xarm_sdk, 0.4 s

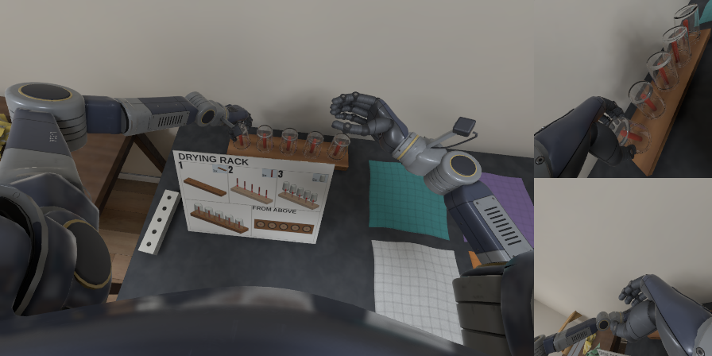R 443 -107 410, 0 100 -1, 100 0 0, 40, tips 15 19 125, 21 74 125, 4 74 125, -13 75 122, -27 77 109. L 591 149 110, -1 0 -100, -84 54 0, 50, tips 15 -17 124, 21 -80 125, 4 -82 125, -13 -75 121, -27 -77 109. Base. Head 6 64. Camera 95 6 799, 43 4 -90, 10 -99 0
right.set_servo_cartesian([443.1, -107.4, 409.6, -178.7, -89.2, 88.8])
right.set_gripper_position(351)
right.move_thumb(15.2, 19.5, 124.6)
right.move_index(20.9, 73.9, 125.5)
right.move_middle(4.2, 74.3, 124.8)
right.move_ring(-12.6, 75.3, 121.8)
right.move_little(-27.3, 77.3, 109.2)
left.set_servo_cartesian([590.6, 149.0, 110.4, 179.7, -0.2, -122.4])
left.set_gripper_position(439)
left.move_thumb(15.2, -16.6, 124.3)
left.move_index(20.9, -80.3, 125.3)
left.move_middle(3.7, -82.0, 124.9)
left.move_ring(-12.7, -75.3, 121.3)
left.move_little(-27.4, -77.2, 109.2)
base.move(0.0, 0.0, 0.0)
head.move(5.8, 64.2)

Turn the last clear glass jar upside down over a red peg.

right.set_servo_cartesian([443.2, -107.3, 409.6, -179.1, -89.2, 89.2])
right.move_thumb(15.2, 19.9, 124.1)
right.move_index(21.0, 73.8, 125.2)
right.move_middle(4.2, 74.4, 124.8)
right.move_ring(-12.7, 75.2, 121.8)
right.move_little(-27.2, 77.2, 109.2)
left.set_servo_cartesian([590.6, 149.3, 110.4, 179.7, -0.2, -122.4])
left.set_gripper_position(466)
left.move_thumb(15.4, -14.5, 124.4)
left.move_index(21.2, -82.3, 125.6)
left.move_middle(3.6, -84.3, 125.1)
left.move_ring(-12.8, -77.9, 121.4)
left.move_little(-27.4, -79.7, 109.2)
base.move(-0.1, 0.0, 0.0)
head.move(5.8, 64.1)
